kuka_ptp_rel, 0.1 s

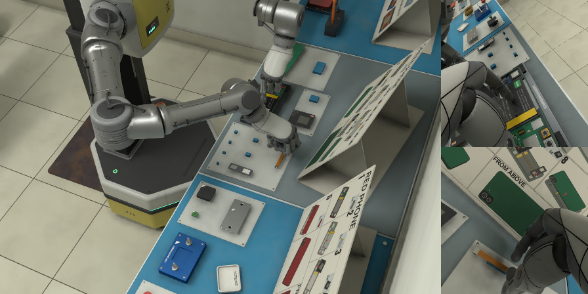R joints 72 73 -68 103 -120 59 -124, 681 -278 26, 7 0 -100, 100 0 7, 1, tips 18 38 122, 19 64 124, 7 47 80, -11 43 72. L joints 73 32 -58 110 84 -71 1, 563 -79 40, -6 8 -100, -4 100 8, 54, tips 11 -3 134, 16 -99 136, 7 -47 80, -11 -43 71. Torso joints 581. Camera 1024 -1226 1292, -31 55 -78, 91 42 -7

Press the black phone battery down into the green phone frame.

R: GRIP(1.6)
L: PTP_REL {A1 -0.05, A2 -0.08, A3 -0.16, A4 0.00, A5 -0.32, A6 0.04, A7 0.09}
L: GRIP(53.8)
